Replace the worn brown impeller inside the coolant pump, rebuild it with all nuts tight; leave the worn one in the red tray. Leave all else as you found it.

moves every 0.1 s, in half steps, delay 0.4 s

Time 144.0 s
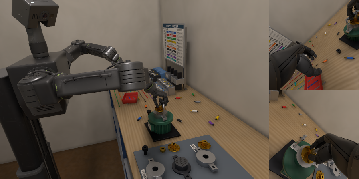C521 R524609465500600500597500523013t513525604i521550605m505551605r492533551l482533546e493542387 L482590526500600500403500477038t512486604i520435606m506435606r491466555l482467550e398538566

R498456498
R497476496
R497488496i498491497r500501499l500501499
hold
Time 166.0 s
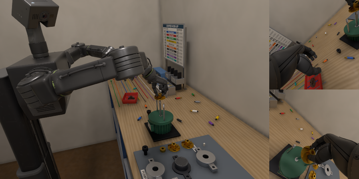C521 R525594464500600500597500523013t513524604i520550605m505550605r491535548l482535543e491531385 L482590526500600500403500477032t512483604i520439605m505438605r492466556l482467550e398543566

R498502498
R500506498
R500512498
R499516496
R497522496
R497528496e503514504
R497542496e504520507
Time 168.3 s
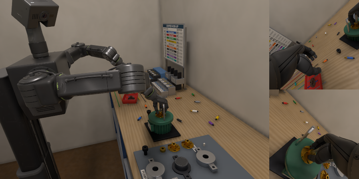C521 R525620465500600500597500523013t513524604i520550605m505550605r491535548l482535543e493546390 L482590526500600500403500477032t512483604i520439605m505438605r492466556l482467550e398543566

R498424498t500498500i500502500m500502500e496452493
R500404498t500494500i500508500m500509500r500500502l500499502
R499394494t500489500i500513500m500514500r500499503l500499504
R500404480t500485500i500517500m500517500l500499504
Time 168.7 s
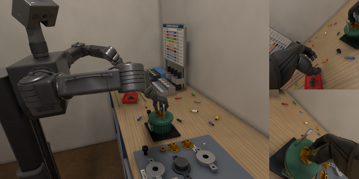C521 R524617465500600500597500523016t512522604i520552605m505551605r491535547l482535543e493545389 L482590526500600500403500477032t512483604i520439605m505438605r492466556l482467550e398543566

R500424459t500483500i499518500m500518500r500499505l500500502
R503452424t500482500i499518500m500517500l500500501e490470427
R505474393t500483499i500516500m500517500l500500501e485478403
R507488368m500513500r500500502
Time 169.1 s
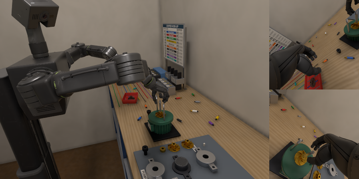C521 R525600464500600500597500523041t512512604i521565605m505565605r492534550l482534546e492534386 L482590526500600500403500477032t512483604i520439605m505438605r492466556l482467550e398543566

R507496358i500506499l500500501
R506504354l501500501
R506508354e450510369 L498498498
R506512354l500500501e443516377
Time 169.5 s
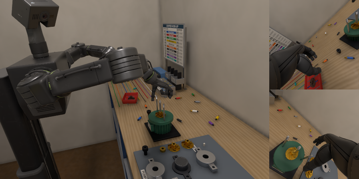C521 R525594450500600500597500523081t512491604i520587605m505587606r492533554l481533548e489530371 L482590526500600500403500477032t512483604i520439605m505438605r492466556l482467550e398543566

R506516354l500500501e436520384
R506520354e429526390
R506526356e425532399
R507534358500500500500e420538406
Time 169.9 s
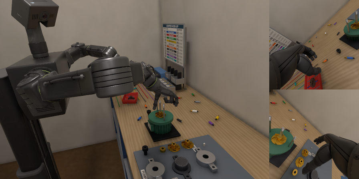C521 R526595426500600501597500523081t512490603i520589604m505589605r492533555l482533549e481532350 L482590526500600500403500477032t512483604i520439605m505438605r492466556l482467550e398543566

R505542360e421540418
R506552364e423538430
R505562371
R505574379
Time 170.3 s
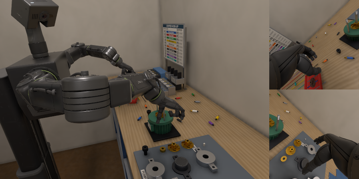C521 R527599403500600501597500523081t512489603i520589604m505589605r492533555l482533550e469537332 L482590526500600500403500477032t512483604i520439605m505438605r492466556l482467550e398543566

R504586387
R504598397l500499500
R504604407
R501602424e493532497 Le502500502
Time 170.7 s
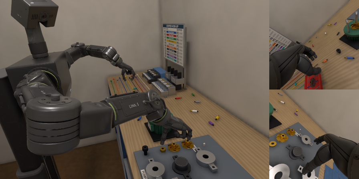C521 R528607384500600501597500523081t512490603i520589604m505590605r492533555l482533550e459542323 L482590526500600500403500477032t512483604i520439605m505438605r492466556l482467550e398543566

R499594445
R497574466
R498552482
R499528494
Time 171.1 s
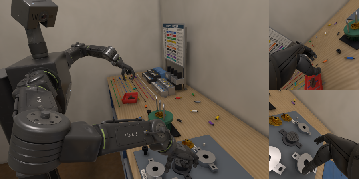C521 R529623367500600501597500523081t512490603i520589604m505590605r492533555l482533550e453547319 L482590526500600500403500477032t512483604i520439605m505438605r492466556l482467550e398543566

R498512498
hold
hold
hold
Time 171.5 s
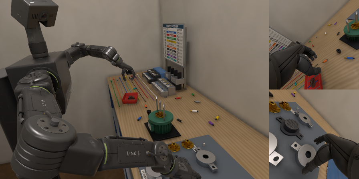C521 R529635361500600500597500523081t512490603i520589604m505590605r492533555l482533550e453551320 L482590526500600500403500477032t512483604i520439605m505438605r492466556l482467550e398543566

hold
hold
R498498502
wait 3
R498504500
R498512500500498500500
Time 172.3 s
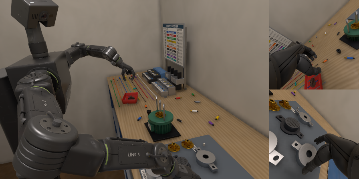C521 R529636361500600500597500523081t512490603i520589604m505590605r492533555l482533550e454552320 L482590526500600500403500477032t512483604i520439605m505438605r492466556l482467550e398543566

R498522500
R498528500t500502501i500495501m500497500
R500528500t500508501i500489501m500492500
R498522500t500511501i500487501m500488500
Ri500496500m500489500
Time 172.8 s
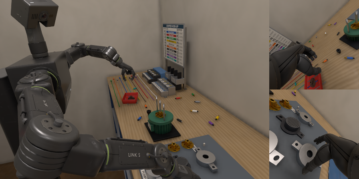C521 R529638361500600500597500524081t512490603i520589604m505590605r492533555l482533550e455552321 L482590526500600500403500477032t512483604i520439605m505438605r492466556l482467550e398543566

Rt500505501m500499500
R498502500t501515502i499493501m500497500r500501498l501501499
Rt501526501i499487501m500491500r500500497l501501498
Rt501529500i499485501m500488499
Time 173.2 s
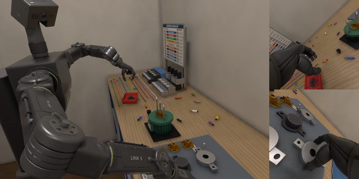C521 R529642361500600500597500524072t512496604i520579605m505580605r492533555l482533550e456553322 L482590526500600500403500477032t512483604i520439605m505438605r492466556l482467550e398543566

Rt502530499i499483500m500487499r500500498l500500498
Rr500500498l500500498
Rr500500498
R498496500r500500498l500501498
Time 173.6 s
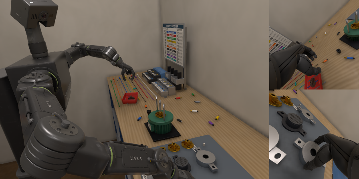C521 R529642361500600500597500524069t512498605i520580605m505580605r492534553l482533548e456554322 L482590526500600500403500477032t512483604i520439605m505438605r492466556l482467550e398543566

R498488500
R498472500r500500498l500501498
R500452500
R498424500
R496402501t501529499r500501499l500501499
R496394501
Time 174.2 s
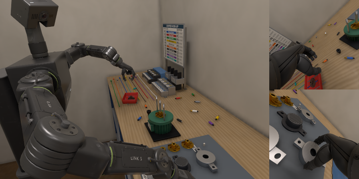C521 R529641361500600500597500524069t513498605i520579605m505579605r492533550l482534545e456553321 L482590526500600500403500477032t512483604i520439605m505438605r492466556l482467550e398543566

R496400501
R498422502
R498444500r500501499
R498468502
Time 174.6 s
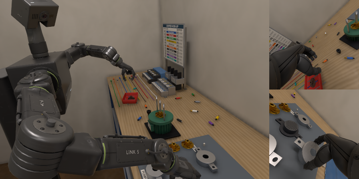C521 R529630361500600500597500524069t513498605i520579605m505580605r492534548l482535543e452551319 L482590526500600500403500477032t512483604i520439605m505438605r492466556l482467550e398543566

hold
hold
hold
hold
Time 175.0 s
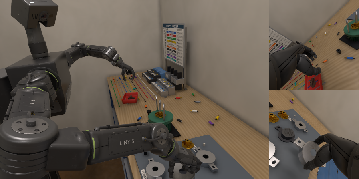C521 R529618361500600500597500524069t512498605i520579605m505580605r492535547l482536543e447549317 L482590526500600500403500477032t512483604i520439605m505438605r492466556l482467550e398543566

R497488507
R495480517
R495464536
R494448552
R492434575
R492426595e542476524
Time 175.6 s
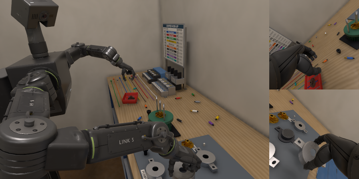C521 R529617361500600500597500524069t512498605i520579605m505580605r492535547l482536543e447549316 L482590526500600500403500477032t512483604i520439605m505438605r492466556l482467550e398543566

R489426612e558470535
R489430620e568464544
R488440627
R489450631
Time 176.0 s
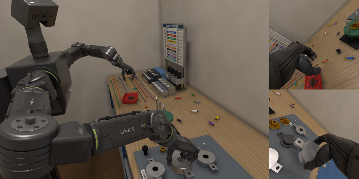C521 R529609371500600500597500524069t512498605i520579605m505580605r492535547l482536543e451547318 L482590526500600500403500477032t512483604i520439605m505438605r492466556l482467550e398543566

R488460635500500500500
R488466637e584468583
R488472637e582468594
R488476637e577470603
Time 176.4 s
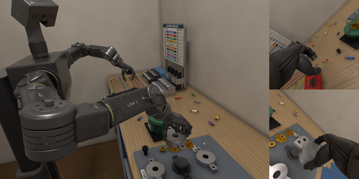C521 R528599390500600500597500524069t512498605i520579605m505580605r492535547l482536543e462541326 L482590526500600500403500477032t512483604i520439605m505438605r492466556l482467550e398543566

R488482637e573478612
R487488639e566480617
R487492639502500500500e559488623
R486494637e549490627
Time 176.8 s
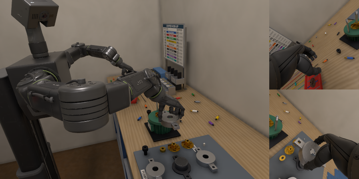C521 R527594412500600500597500523069t512498605i520579605m505580605r492535547l482536543e476536340 L482590526500600500403500477032t512483604i520439605m505438605r492466556l482467550e398543566

R486496637e542496628
R487496633e532496630
R489498620e520486622
R490502602e509482610
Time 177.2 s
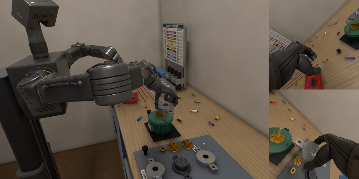C521 R526592432500600500597500523069t512498605i520579605m505580605r492535547l482536543e484534354 L482590526500600500403500477032t512483604i520439605m505438605r492466556l482467550e398543566

R494506571
R494508544
R498506519
hold
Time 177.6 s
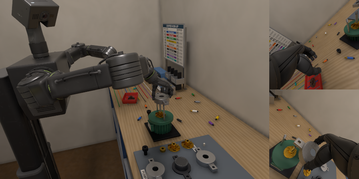C521 R525592455499600500597501523069t512498605i520579605m505580605r492535547l482536543e490533375 L482590526500600500403500477032t512483604i520439605m505438605r492466556l482467550e398543566

hold
hold
hold
hold
